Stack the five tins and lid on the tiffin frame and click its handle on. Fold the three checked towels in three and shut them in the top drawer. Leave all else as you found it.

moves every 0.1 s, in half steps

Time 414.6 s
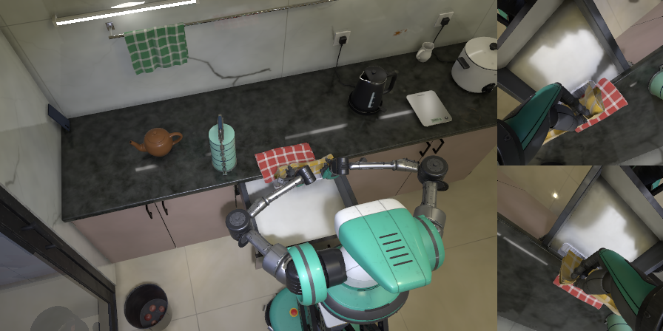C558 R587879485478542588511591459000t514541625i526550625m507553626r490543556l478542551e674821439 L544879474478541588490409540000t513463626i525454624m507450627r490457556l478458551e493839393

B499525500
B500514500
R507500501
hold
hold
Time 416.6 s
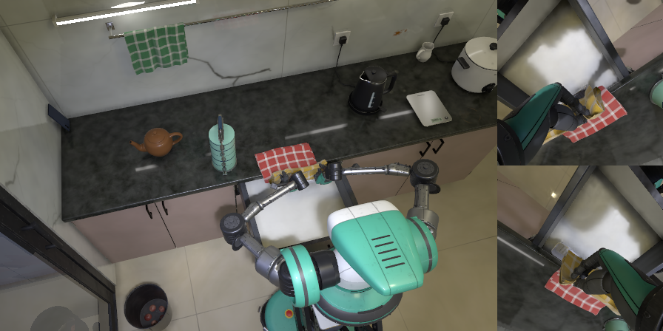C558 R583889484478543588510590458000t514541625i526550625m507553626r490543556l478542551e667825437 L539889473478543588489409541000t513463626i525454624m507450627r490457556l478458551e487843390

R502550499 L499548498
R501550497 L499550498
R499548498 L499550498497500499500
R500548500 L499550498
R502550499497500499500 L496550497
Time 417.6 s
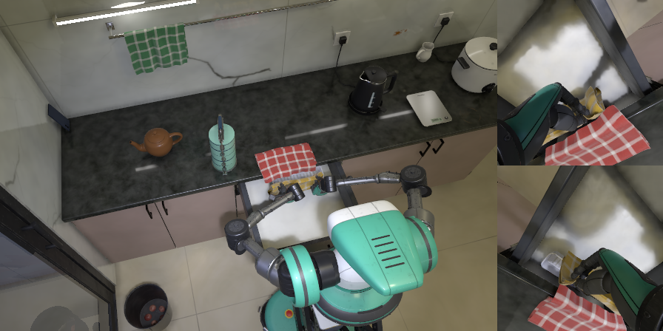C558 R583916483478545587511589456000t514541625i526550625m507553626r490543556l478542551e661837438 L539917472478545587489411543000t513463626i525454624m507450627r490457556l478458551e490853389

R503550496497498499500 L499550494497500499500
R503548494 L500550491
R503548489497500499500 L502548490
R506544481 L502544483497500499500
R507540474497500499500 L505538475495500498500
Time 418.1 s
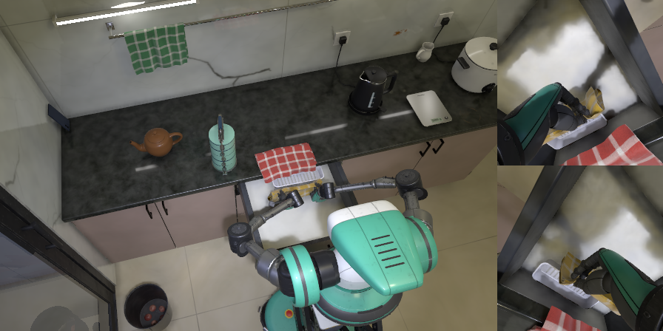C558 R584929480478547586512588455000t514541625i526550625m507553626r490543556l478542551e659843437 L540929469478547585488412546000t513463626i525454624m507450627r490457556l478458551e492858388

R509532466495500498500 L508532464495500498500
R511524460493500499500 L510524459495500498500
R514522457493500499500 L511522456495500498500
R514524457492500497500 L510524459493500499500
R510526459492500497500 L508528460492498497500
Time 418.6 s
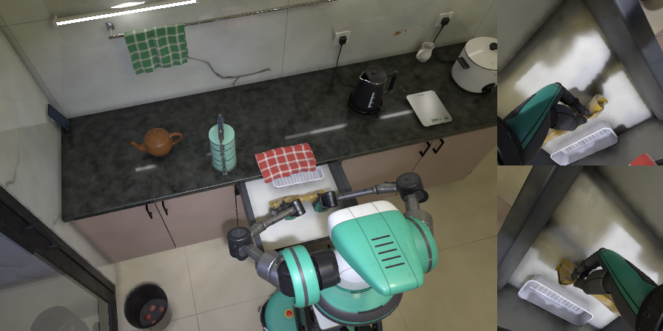C558 R586937469479553582513585449000t514541625i526550625m507553626r490543556l478542551e661847435 L543937458479552583487415551000t513463626i525454624m507450627r490457556l478458551e492861384

R509528461492500497500 L507528461492498497500
R510530463492500497500 L507530462492500497500
R510532463492500497500 L508532464490500498500
R509534466490500498500 L509534466490500498500
R509534470490500498500 L508536469490500498500
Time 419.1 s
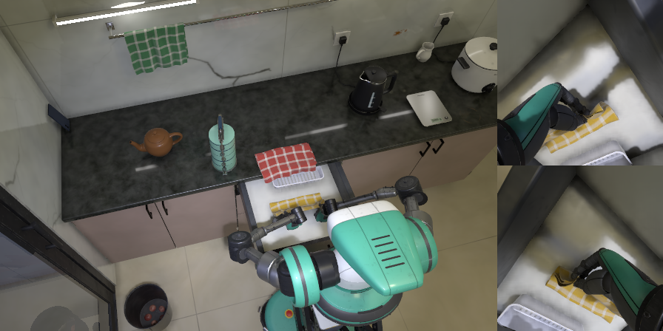C558 R589945459480559578515580442000t514541625i526550625m507553626r490543556l478542551e661851434 L545946448480559578485420557000t513463626i525454624m507450627r490457556l478458551e492865382

R507534474492500497500 L506534472492500497500
R506532477492500497500 L504530478492500497500e504504500
R505526484 L502526483
R505520488496500500500 L503520489497500499500
R503514492 L502514490497500499500
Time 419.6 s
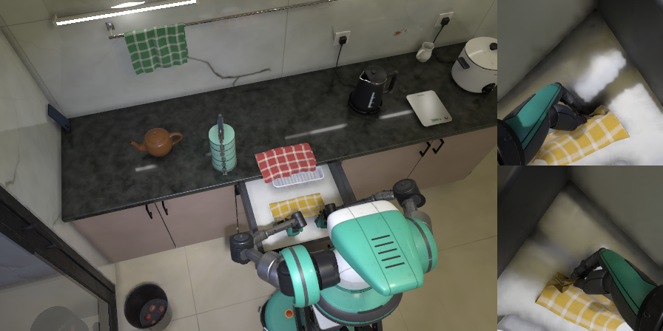C558 R590953454481564574516577438000t514541625i526550625m507553626r490543556l478542551e660854432 L546953443481563575484423561000t513463626i525454624m507450627r490457556l478458551e494867381

R503508496 L502508495497500499500
L499504498
R500500500
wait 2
Ri494487494 Lt505466485
Rt503522490i496493496m499491494r500500502l500499501 Lt504475490i496504498m499509493r500501502l500501501
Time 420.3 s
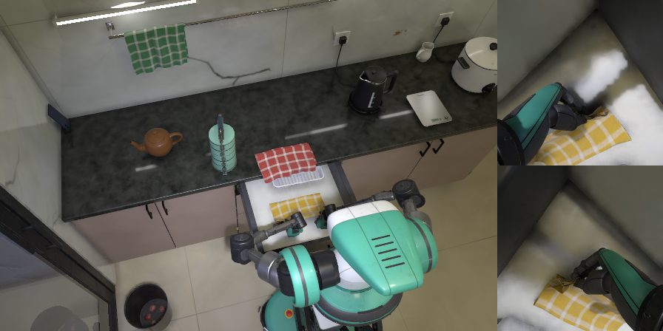C558 R590954454481564574516577438000t514541625i526551625m507553626r490543556l478542551e659855432 L546954443481564574484423562000t513463626i525454624m507450627r490457556l478458551e494867381

Rt502503497i498504499m499503498r500498506l500499503 Lt503494496i498492501m500496497r500501504l501503503
Rt501489499i499513500m499511499l501497506 Lt502508499i499484501m499487499r501503507l501502507
Rt501486500i499513500m499512500r500499507l501498507 Lt502512500i500483501m499487500r500501507
Rt500486500i499511500m500510500 Lt501512501i499486500m499489501
Rt500494500i499504500m500504500r500500502 Lt500505500i499495500m500496500r500500502l500500502
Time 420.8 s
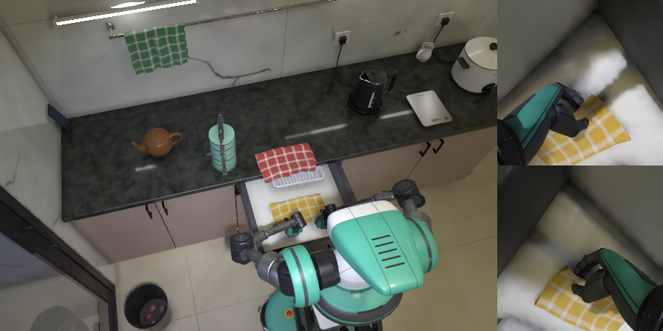C558 R590954454481564574516577438021t515529624i524565625m506565625r490541565l479539559e659855432 L546954443481564574484423562022t515471625i524434626m506435626r490460564l479461558e494867381

Rt500499500m500500501r500500501 Lr500500502
Lt500499500i500502500m500501500
Ri500499500m500499500 Lm500501500
hold
hold
R503500496497500499500 L503498496497500499500
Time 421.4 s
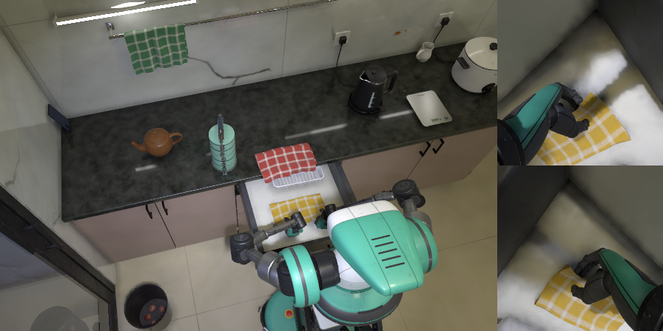C558 R590954454481564574516577438023t515528624i524565625m506565625r490541566l479539559e659855432 L546954442481564574484423562022t515472625i523435626m506434625r490460566l478461559e494867381

R503498492495500498500 L503498492
R505498488495500498500 L502498487495500498500
R505498484492500497500e499492503 L501498481490500498500
R509498477489500497500e500490504 L502496478487500498500
R509494473487500496500 L502496474487500498500
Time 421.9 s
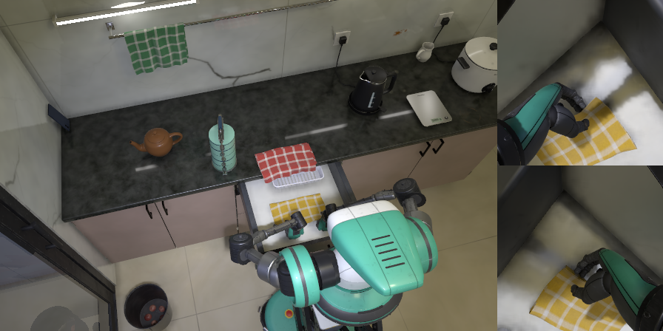C558 R592954449482570569518571432023t515528624i524565625m506565625r490541566l479539559e660853433 L547953438482570569483429568022t515471625i523435626m506435625r490460566l478461559e493867381

R511492474487500496500 L504492473487500498500
R509486477487502498500 L503486476489500497500
R504478487 L502478486
R503472496 L500472496
R502468504502500499500 L496468502
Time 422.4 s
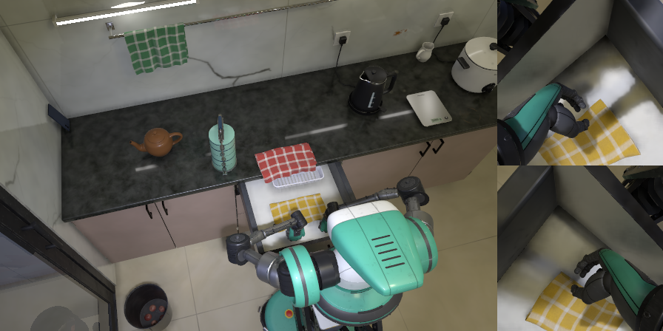C558 R594948445484575564518566427023t515528624i524565625m506565625r490541566l479539559e663851433 L548948434484575565481433572022t515471625i523435626m506435625r490460566l478461559e490865380

R502468504 L496468502501498502500
R499470503503500501500 L499470503503500501500
R499474503 L499474503503500501500
R501478502 L496478502
R501482502 L498482501
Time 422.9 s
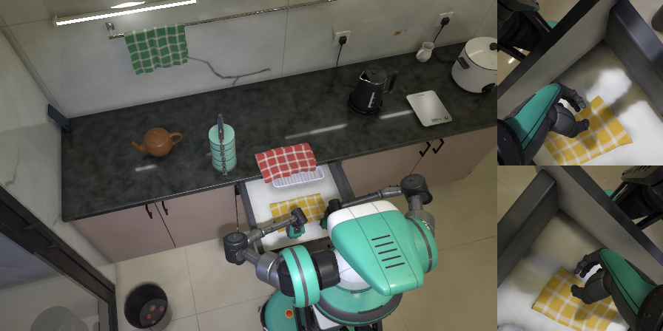C558 R594941446483574565518567428023t515528624i524565625m506565625r490541566l479539559e665847434 L547941434483574566482432571022t515471625i523435626m506435625r490460566l478461559e488862380

R501488502502500499500 L500488500
R500494500 L500494500
R500498500
R500498500 L500498500
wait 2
R498496505503500501500t500497500i500504500m500504500 L497494506505500502500t500503500i500497500m500498500
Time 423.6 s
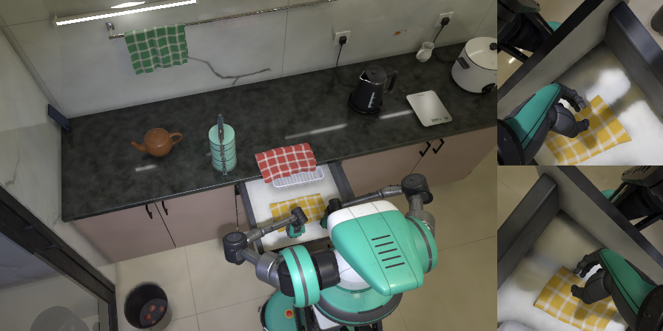C558 R594940446484573566518568429023t515528624i524565625m506565625r490541566l479539559e666846434 L547940434483573566482432571022t515472625i523435626m506434625r490460566l478461559e488862380

R495490512506500503500t500494500i500507500m500507500 L493488513508500503500t500507500i500493500m500493500
R490480521511500503500t500494500 L490482519513500502500
R485474528515500503500 L485474528515500503500
R481468537521500505500 L481468537521500505500
R479462547526498507500 L478462545526500507500
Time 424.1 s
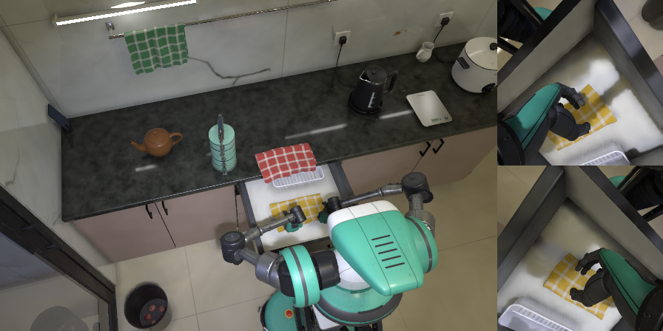C558 R590933454481563575515578439036t515522624i524572625m506572625r490541566l479539559e665845434 L543933442480562576484422560035t515478624i523428626m506428626r490460566l478461559e486859379

R476462553529500508500 L475460551529500508500
R475464556531500508500 L472464555531500507500
R474470559533500508500 L469470557531500508500
R475476560533500508500 L468476560531500508500
R478482557529500508500 L470480556529500508500
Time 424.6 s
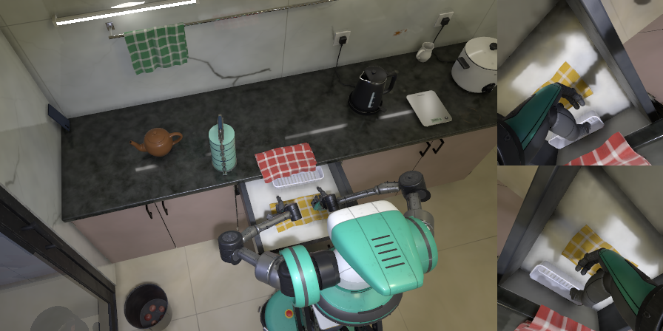C558 R583924471477537590509593464036t515521624i524572625m506572625r490541566l479539559e662844436 L535924458477537590491407536035t515478624i523428626m506428626r490460566l478461559e484857379

R480486549526500507500 L475484547526500507500
R485488540521500505500 L479486538523500506500
R487490532518498504500 L483490529518500504500
R490492521513498502500 L489494522513500502500
R495496512507500501500e492496502 L493496513508500503500
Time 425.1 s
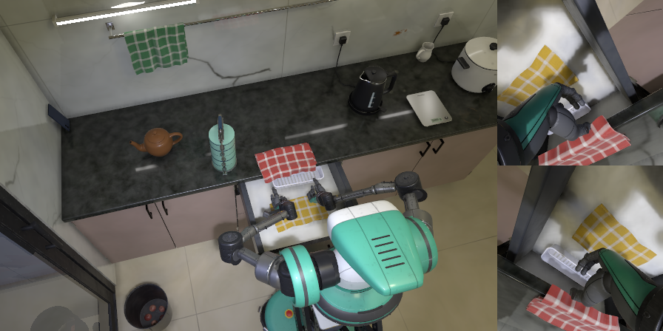C558 R579921480475522594506598479036t515521624i524572625m506572625r490541566l479539559e659846436 L530921467475521595495402520035t515478624i523428626m506428626r490460566l478461559e484857378

R499498507503500501500 L498496505
hold
L500500500
R499500498
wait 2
R499500503503500501500 L501500502503500501500
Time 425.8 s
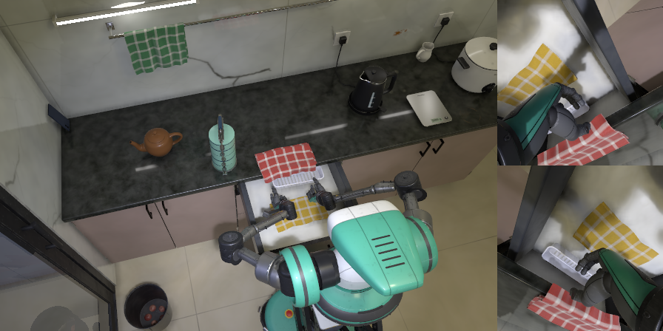C558 R579921480475521595505598480036t515521624i524572625m506572625r490541566l479539559e658845436 L530921468475520595495402519035t515478624i523428626m506428626r490460566l478461559e484857378

R500500504505500502500 L500502504505502502500
R499502507510500502500 L498506505510502502500
R499502507513500504500 L497506508515500503500
R498502510518500504500 L499508512518500504500
R500504513521500505500 L500508513521500505500
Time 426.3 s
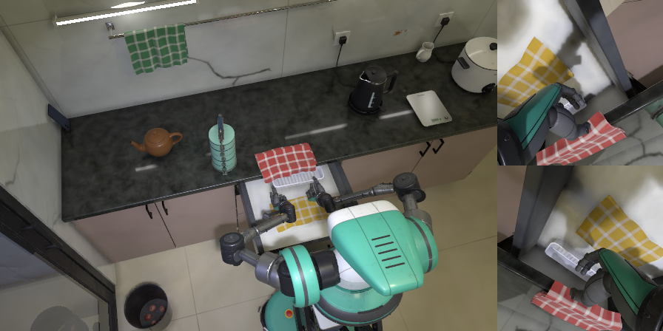C558 R579921482475511596502599490036t515521624i524572625m506572625r490541566l479539559e658848435 L529921470475509596498400509035t515478624i523428626m506428626r490460566l478461559e485860378

R498504514523500506500 L498510514523500506500
R499504516523500506500 L498510517526500507500
R497504515523500506500 L499512519526500507500
R497504515523500506500 L499510519523500506500
R497504520521500505500 L497506520518502504500
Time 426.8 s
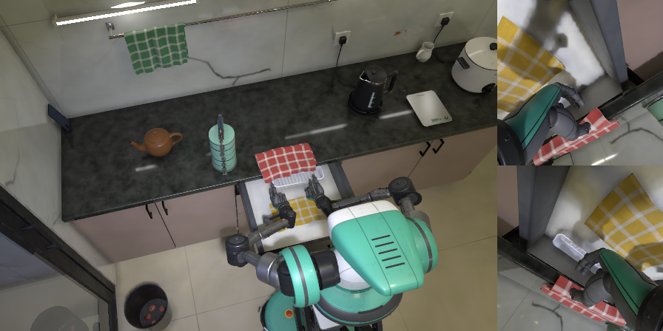C558 R578921487475489596497599511036t515521624i524572625m506572625r490541566l479539559e655853433 L529924475475486596503401486035t515478624i523428626m506428626r490460566l478461559e490866378

R496502522515500503500 L494502523513502502500
R494500523513500502500 L493502526508500503500
R494500523508500503500 L493500526507500501500
R494500523505500502500 L493500526507500501500
R495498525505500502500 L492498524505500502500
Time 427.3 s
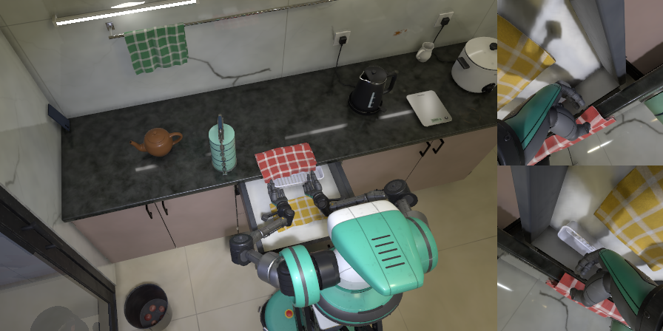C558 R576921493476478595494598521036t515521624i524572625m506572625r490541566l479539559e651856433 L527924482476477594505403477035t515478624i523428626m506428626r490460566l478461559e494868380

R495494525507500501500 L494490519504500503500
R495490521 L496480513503500501500
R495484512503500501500 L498476505
R498478505e502484508 L500472500e487486505
R500474500 L501472497e486484503
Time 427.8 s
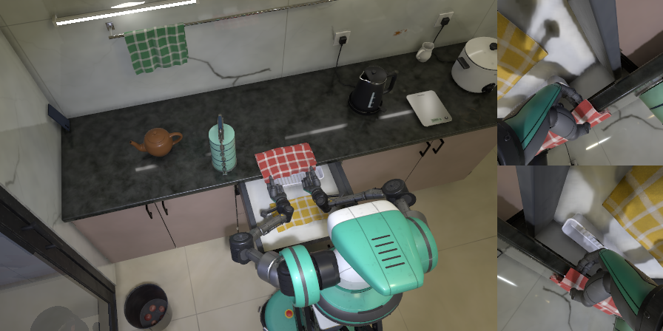C558 R575918497476474594493597525036t515521624i524572625m506572625r490541566l479539559e650855433 L526919485476475594506403475035t515478624i523428626m506428626r490460566l478461559e493866381

R502474499 L502474495
R502478495 L503478489
R503482492 L504484487
R503484492 L504488487
R503490492 L501492488
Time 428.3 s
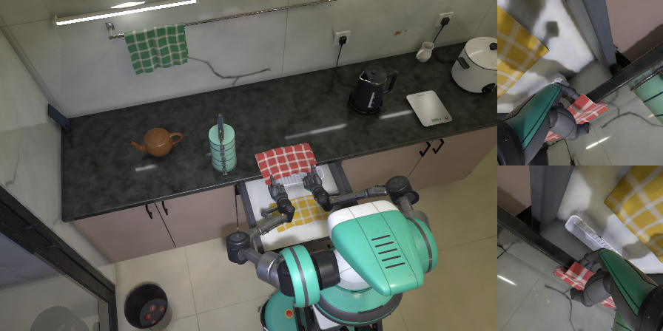C558 R576913496476474594493597525036t515521624i524572625m506572625r490541566l479539559e652852435 L527914482476475594506403475035t515478624i523428626m506428626r490460566l478461559e490864380

R502494495 L503494492
R500496496 L502496495
hold
hold
hold
Rt500505500i500496500m500495500 L500500500t500494500i500506500m500505500
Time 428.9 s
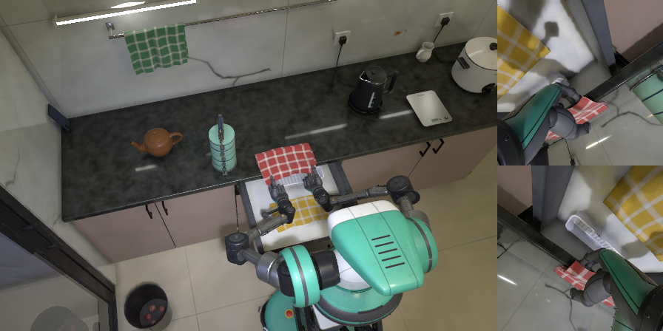C558 R576912495476474594493597525036t515522624i524572625m506572625r490541566l479539559e653852435 L527913481476475594506403475035t515478625i523428626m506428626r490460566l478461559e490864380

R500502500 L500502500
R500504500t500505500i500496500m500495500 Lt500494500i500506500m500506500
Rt500504500i500496500m500495500 L500502500t500495500i500506500m500506500
R500502500t500504500i500496500m500495500 L500502500t500496500i500506500m500506500
R500502500t500504500i500496500m500495500 L501502502501500502500t500496500i500506500m500506500
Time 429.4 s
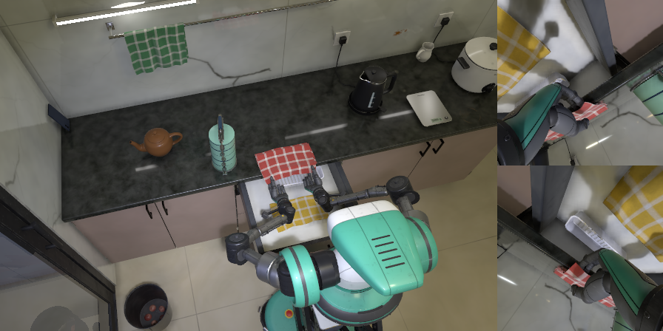C558 R576913495476474594493597525020t515529624i524565625m506563625r490541566l479539559e653852435 L527914481476475594506403475016t516469625i523439626m506438626r490460566l478461559e490864380

R500502500t500504500i500496500m500495500 L501502502t499495500i500506500m500506500
R500502500t500504500i500496500m500495500 L500502500t499495500i500506500m500506500
R500502500t500504500i500496500m500495500 Lt500495500i500506500m500506500
R500502500500498500500t500504500i500496500m500495500 L498502501t500495500i500507500m500506500
R501504502t500504500i500496500m500495500 L498502501t500495500i500507499m500506500
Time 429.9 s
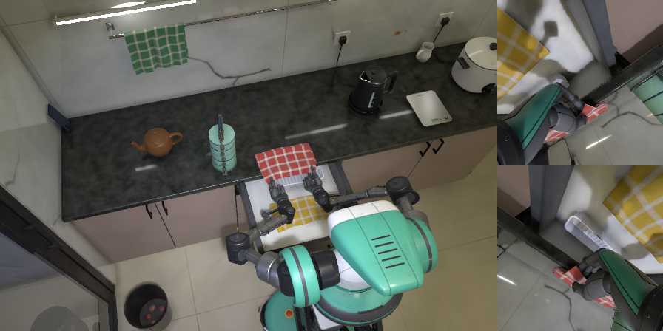C558 R576914495476474593493597525007t515535624i524559625m506555626r490541566l479539559e652852434 L527914481476474594507403475000t515462625i524448626m506447626r490460566l478461559e490864380

Rt500504500i500496500m500495500 L500502500t500495499i500507498m500506499
Rt500504500i500495500m500495500 Lt500493499m500506499
Rt500504500i500495500m500494500 Lt500491498i499504499m499504498
Rt500505500i500495500m500495500 Lt501481493i497508497m499509495r500500498l501500498
Rt500506500i500494500m500495499 Lt503471487i495514494m498514491r500500497
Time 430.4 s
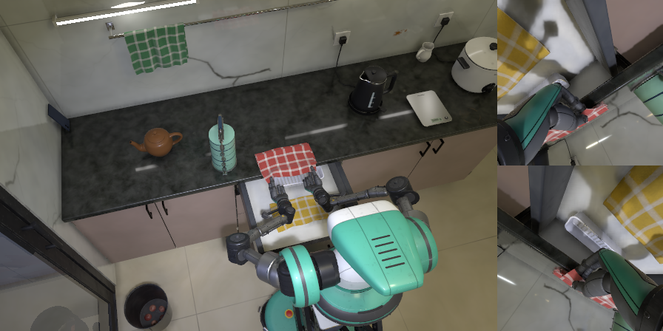C558 R576914495476474593493597525000t516537626i524553626m506551627r490541566l479539559e652853434 L527915481476474594507403475000t515462625i525450625m507450626r490460565l479461558e491864380

Rt500503499i500494499 Lt503468485i494515493m498515491r500500497l501500497
Rt500510497i499495499m499493497 Lr500500497
Rt501521492i497491496m498488493r500500498l500501498 Li493512495r500500497l501500497
Rt502532487i495487494m498484491r500500497l501500497 Lr500500497
Rt503535484i495486493m499483489r500500497l501500497 Lr500500497l500500498
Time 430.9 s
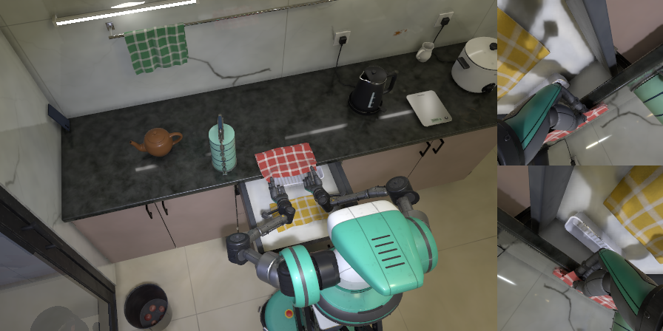C558 R576914496476474593493597525000t515538625i523551626m505550627r490541563l479539557e652853434 L527915481476474594507403475000t514459624i525452625m506452625r490460560l480461554e491864380

Rr500500497l501500498 Li494514494r500499497l500500498
Rt504533485r500500497l500500498
Rr500500497l500500498 Lr500499498l500499498
Rr500500497l500500498 Lr500499498
R500496500r500501497l500501498 L500496500
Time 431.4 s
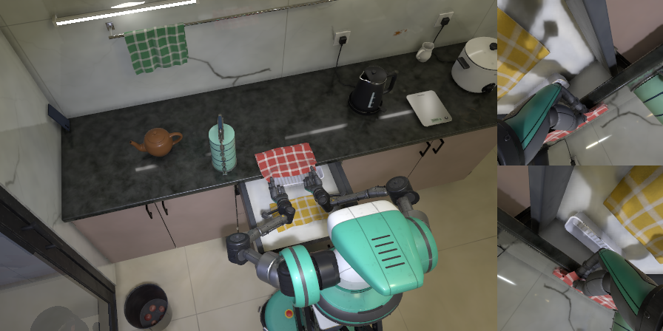C558 R576914495476474593493597525000t515538625i521551625m507551627r490540559l479539553e652853434 L527915481476474594507403475000t515459624i525452625m506452625r490459557l479460552e490864380

R500488500l500501498 L501488502r499499499l500499499
R499478503 L500478504r499499499
R500466504499500498500r499501498l500501499 L499464507l500499500
R498452505 L497452508499498498500r500499499l500499500
R497438508r500501499l500501499 L498440510
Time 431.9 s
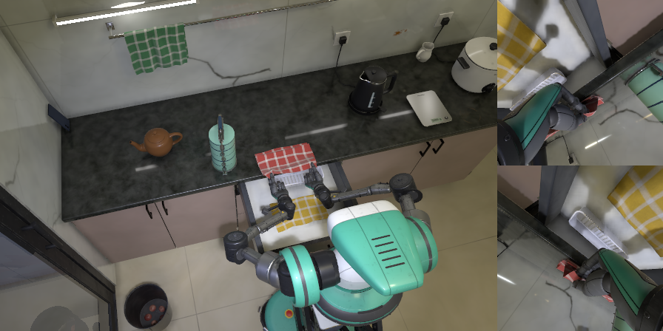C558 R576905497475475594494597524000t515539625i521551625m507551627r490542556l478541551e655849435 L527906483476475594506403476000t515459624i525452625m506452625r490457556l478458551e488862380

R498430510497502499500r500501499 L498430514497500499500
R498424510e516456510 L498424514
R497422508e516454510 L498422514
R499422507498500501500e517456507 L499422512499500498500
R499424507497500499500 L500422509497500499500
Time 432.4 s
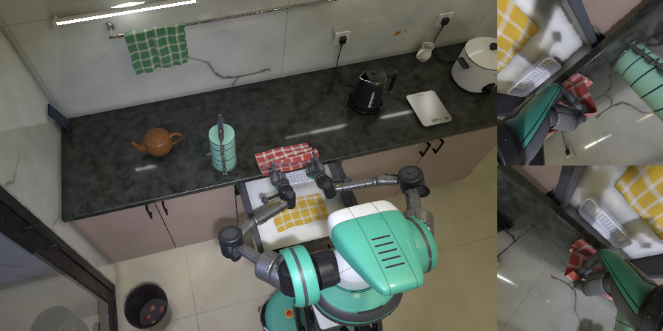C558 R575885499476477594494597522000t515539625i521551625m507551627r490543556l478542551e659838438 L526886486476477594505403477000t515459624i525452625m506452625r490457556l478458551e484854382

R501422506 L499418507
R501422502 L502422504e489464510
R503420501 L504420503
R503422501498500501500 L503422501
R503422501 L503420501499500498500
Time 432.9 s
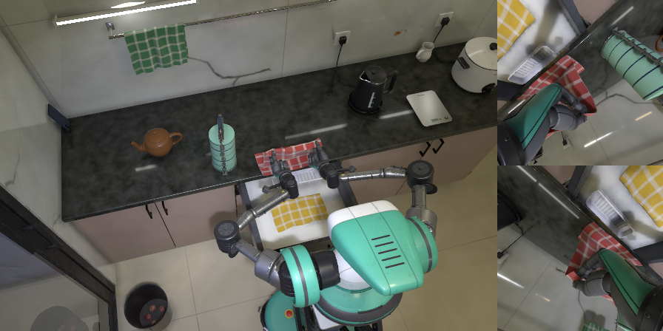C558 R576864500476478595495598521000t515539625i521551625m507551627r490543556l478542551e664828438 L527865487476478594505403478000t515459624i525452625m506452625r490457556l478458551e481845384

R502422499 L504420500
R504422500 L504420500
R504422498500500500500e509458495 L504422498498498501500
R504422495 L504422495
R505422493 L507422492
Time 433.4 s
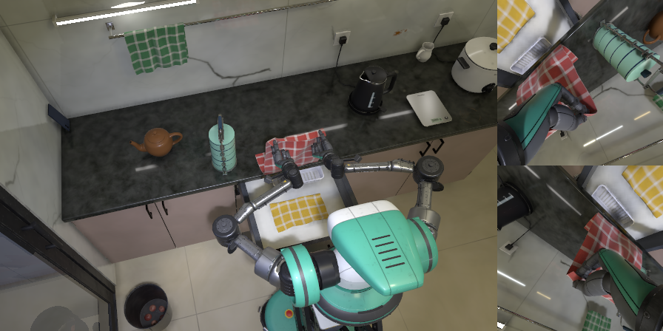C558 R577844499476479595495598521000t515539625i521551625m507551627r490543556l478542551e667818437 L528844487475479594505402479000t515459624i525452625m506452625r490457556l478458551e481836386

R507424487 L507422487
R505426484 L506424486
R506434486 L506434486
R504444487 L506444486
R505454488 L505454488
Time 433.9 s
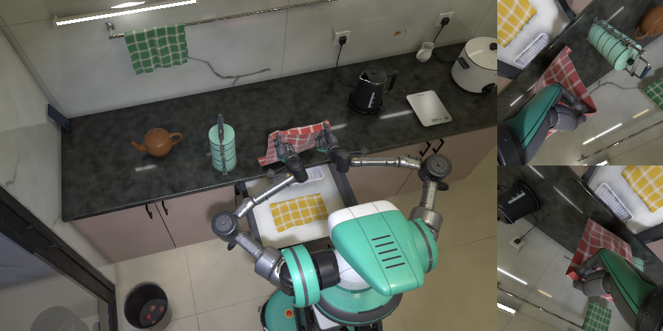C558 R579826496476479595495598521000t515539625i521551625m507551627r490543556l478542551e670811435 L530826483475479594505402479000t515459624i525452625m506452625r490457556l478458551e481829387

R504466491 L504464491500500500500
R502476495 L503476494
R501486497 L501486497
L499494498
L500498500
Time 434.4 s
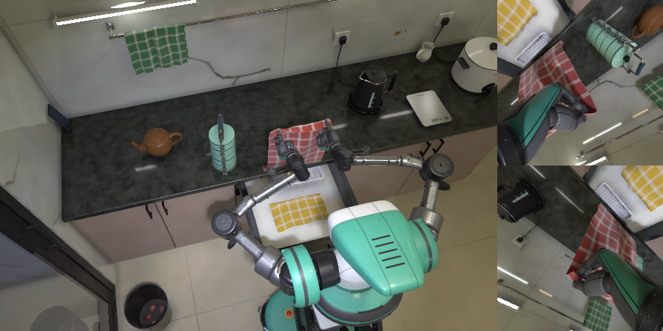C558 R579822495476478595495598521000t515539625i521551625m507551627r490543556l478542551e671809434 L530822482475479595505402480000t515459624i525452625m506452625r490457556l478458551e481827388

hold
hold
hold
hold
hold
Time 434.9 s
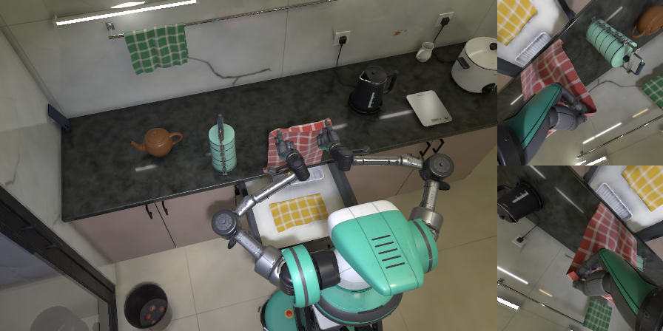C558 R579822495476478595495598521000t515539625i521551625m507551627r490543556l478542551e671809434 L530822482475479595505402480000t515459624i525452625m506452625r490457556l478458551e481827388

B494500500
B480500499
R503496492500500500500 B466499499
B461499499
B465499499
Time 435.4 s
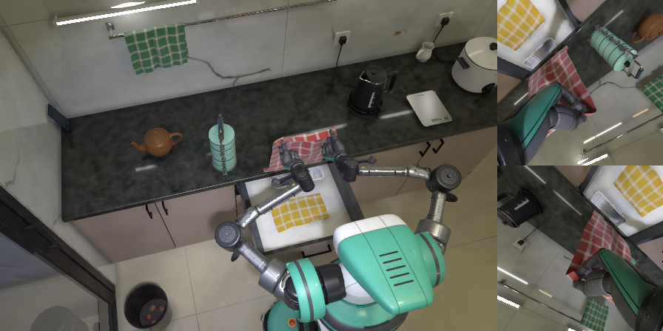C558 R584821480476478595495598521000t515539625i521551625m507551627r490543556l478542551e674809422 L535821468475478595505402479000t515459624i525452625m506452625r490457556l478458551e484827377

B479499499
R495508516
hold
hold
hold
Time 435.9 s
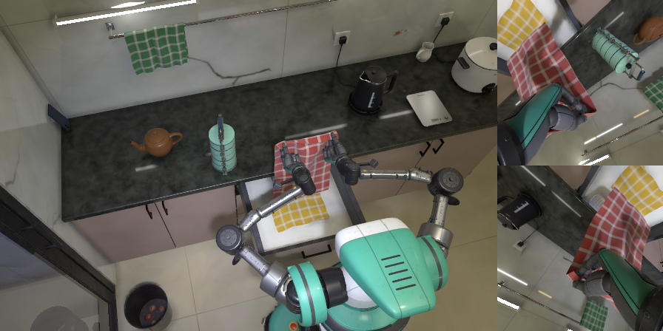C558 R584823480476480595495598520000t515539625i521551625m507551627r490543556l478542551e676809418 L535823468475480595505402480000t515459624i525452625m506452625r490457556l478458551e486827372

hold
hold
hold
hold
hold
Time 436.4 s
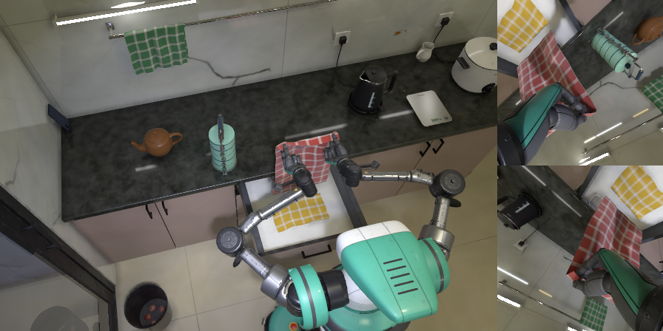C558 R584822479476479595495598520000t515539625i521551625m507551627r490543556l478542551e676809417 L536822466475479595505402480000t515459624i525452625m506452625r490457556l478458551e486827372

hold
hold
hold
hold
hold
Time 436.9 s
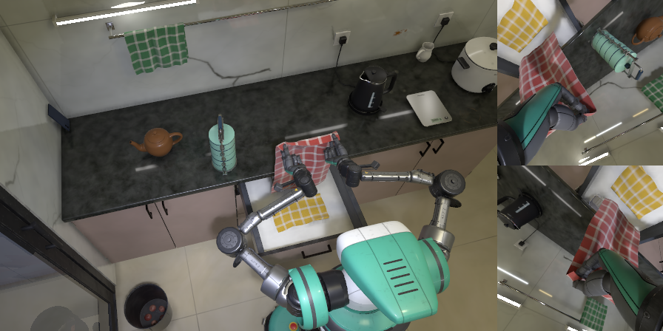C558 R585822478476479595495598521000t515539625i521551625m507551627r490543556l478542551e676809417 L536822466476479595505402479000t515459624i525452625m506452625r490457556l478458551e486827372

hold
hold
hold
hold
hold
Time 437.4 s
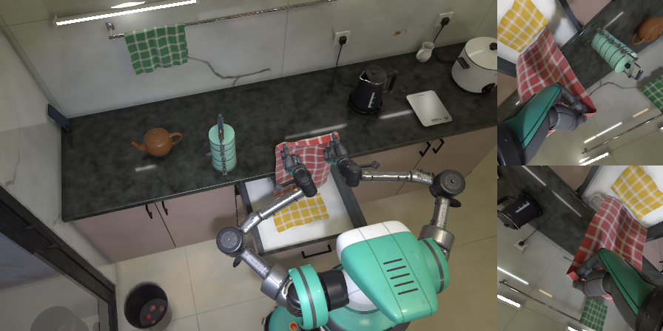C558 R585822478476479595495598521000t515539625i521551625m507551627r490543556l478542551e676809417 L536822466476479595505402479000t515459624i525452625m506452625r490457556l478458551e486827372

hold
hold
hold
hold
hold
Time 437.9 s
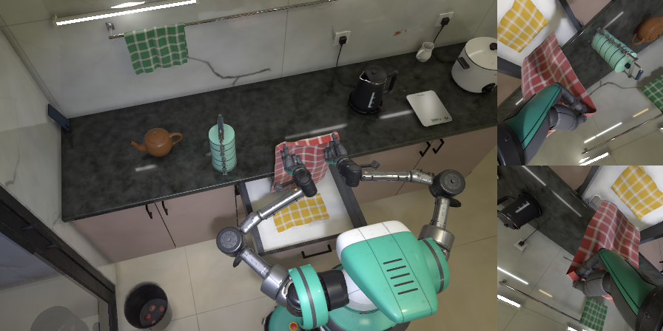C558 R585822478476479595495598521000t515539625i521551625m507551627r490543556l478542551e676809417 L536822466476479595505402480000t515459624i525452625m506452625r490457556l478458551e486827372

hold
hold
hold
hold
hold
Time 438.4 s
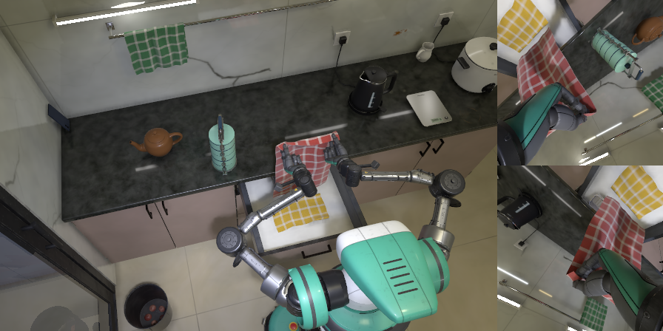C558 R585822478476479595495598521000t515539625i521551625m507551627r490543556l478542551e676809417 L536822466476479595505402480000t515459624i525452625m506452625r490457556l478458551e486827372

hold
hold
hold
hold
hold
